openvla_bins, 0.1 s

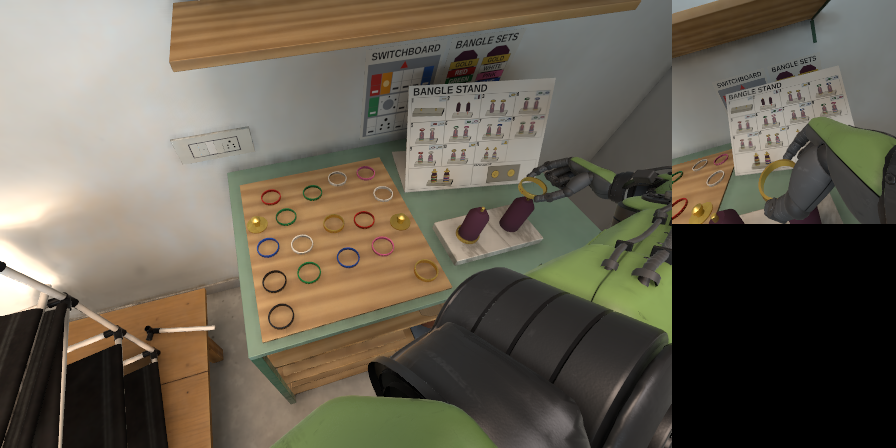R 470 -90 719, -74 29 60, 12 -83 54, 37, tips 15 11 124, 15 80 125, 7 45 63, -10 43 55. Base. Head -37 53. Camera 707, 0 -60 -80

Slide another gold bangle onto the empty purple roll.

132 133 136 124 134 136 56 128 128 128 128 128 128 128 128 128 128 128 128 128 128 128 128 128
